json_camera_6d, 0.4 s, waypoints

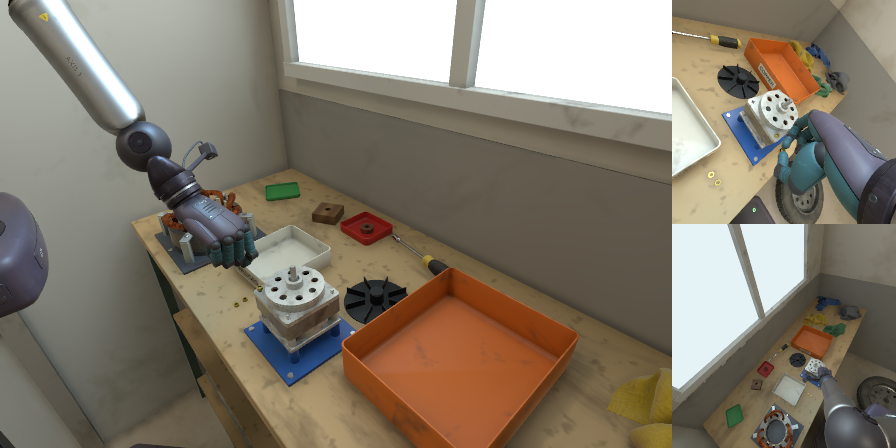R -176 73 652, 4 86 51, 91 19 -38, 0, tips 18 35 106, 19 56 108, 7 45 64, -10 42 57, -22 41 52. Base. Camera 1360, -5 -86 -51
{"arm": {"position": [-0.176, 0.073, 0.652], "rotation": [0.417, -0.480, 0.772, 0.908, 0.186, -0.375], "gripper": 0.000, "thumb": [0.018, 0.035, 0.106], "index": [0.019, 0.056, 0.108], "middle": [0.007, 0.045, 0.064], "ring": [-0.010, 0.042, 0.057], "little": [-0.022, 0.041, 0.052]}, "base": [0.000, 0.000, 0.000]}

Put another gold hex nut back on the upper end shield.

{"arm": {"position": [-0.097, 0.103, 0.591], "rotation": [-0.050, -0.514, 0.856, 0.998, -0.067, 0.018], "gripper": 0.000, "thumb": [0.018, 0.038, 0.105], "index": [0.019, 0.052, 0.106], "middle": [0.007, 0.045, 0.064], "ring": [-0.011, 0.042, 0.058], "little": [-0.022, 0.041, 0.052]}, "base": [0.000, -0.001, 0.000]}
